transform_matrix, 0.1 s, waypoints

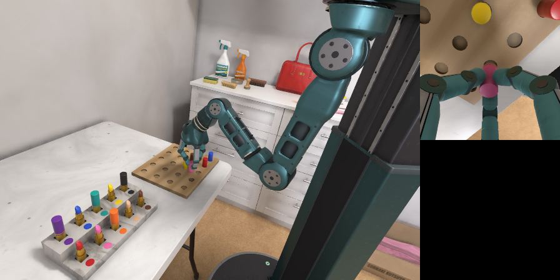R 353 -216 83, 0 -1 -100, -93 36 0, 13, tips 0 -14 152, 11 6 152, -15 9 152. Base. Camera 422 490 551, -15 -88 -46, -99 11 12
matrix: -0.361 -0.933 -0.001 0.353 -0.933 0.361 -0.008 -0.216 0.008 -0.001 -1.000 0.083; gripper: 0.013; thumb: 0.000 -0.014 0.152; index: 0.011 0.006 0.152; middle: -0.015 0.009 0.152
base: 0.000 0.000 0.000

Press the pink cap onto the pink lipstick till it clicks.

matrix: -0.253 -0.968 0.005 0.387 -0.968 0.253 -0.001 -0.180 0.000 -0.005 -1.000 0.093; gripper: 0.015; thumb: 0.000 0.009 0.137; index: -0.019 -0.011 0.128; middle: 0.016 -0.009 0.127
